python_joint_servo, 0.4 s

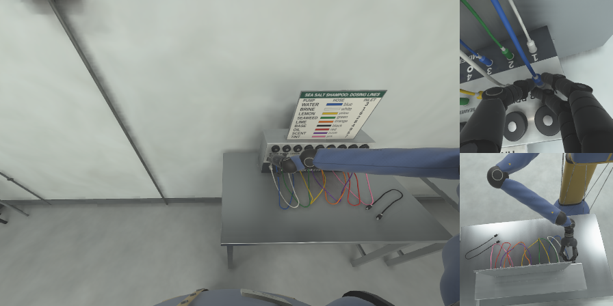R joints 79 57 -110 116 -20 -56 47, 829 -310 1039, 77 -4 -63, 25 94 24, 0, tips 0 -14 177, 15 17 179, -15 0 174. Torso joints 924. Base. Camera 140 -10 1745, 73 -1 -68, -1 -100 0
arm.servo_j([1.373, 1.001, -1.914, 2.016, -0.353, -0.970, 0.817])
arm.gripper.move(0.000)
arm.move_thumb(0.000, -0.014, 0.177)
arm.move_index(0.015, 0.017, 0.179)
arm.move_middle(-0.015, 0.000, 0.174)
torso.move(0.924)
base.move(0.000, 0.000, 0.000)

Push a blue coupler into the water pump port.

arm.servo_j([1.388, 0.990, -1.924, 2.001, -0.363, -0.958, 0.831])
arm.move_thumb(0.000, 0.000, 0.171)
arm.move_index(0.015, -0.002, 0.171)
arm.move_middle(-0.015, -0.003, 0.173)
torso.move(0.923)
